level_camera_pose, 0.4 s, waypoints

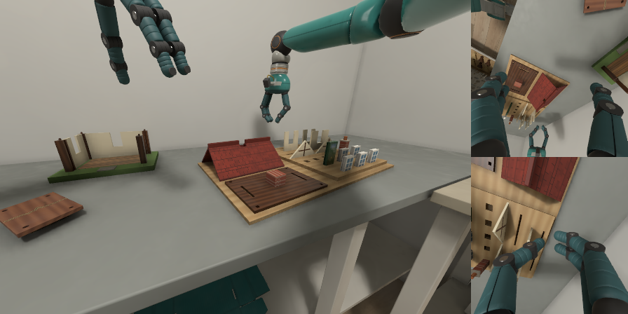R 144 45 608, -3 100 4, -78 -5 63, 14, tips 0 -16 146, 12 15 147, -12 15 147. L -136 -51 262, 14 97 21, -82 0 57, 126, tips 0 75 145, 12 -74 147, -12 -74 147. Base. Head -46 18. Camera 187, 0 31 95, 100 0 0
R536511402497600504422495563014t500500500i500500500m500500500 L466487316514597521418500557126t500500500i500500500m500500500 B500500500 E500500

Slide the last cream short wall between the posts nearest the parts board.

Ri500499500 L465487315514597521418500557126 B476479449
